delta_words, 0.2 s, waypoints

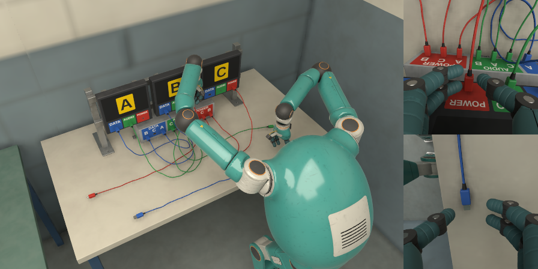R 349 1205 1132, 9 99 6, -52 -1 85, 40, tips 0 -29 145, 12 28 146, -12 27 147. L -60 1081 1321, -7 99 10, -86 -1 -51, 17, tips 0 16 145, 12 -17 146, -12 -18 146. Base. Camera 2087, -1 70 71, 100 2 0

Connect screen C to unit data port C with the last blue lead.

R right 2 down 6 near 2 ccw 1 close 1t500500500i500500500m500500500 L right 10 near 50 ccw 6 open 21t500512500i500490500m500491500 B500500500
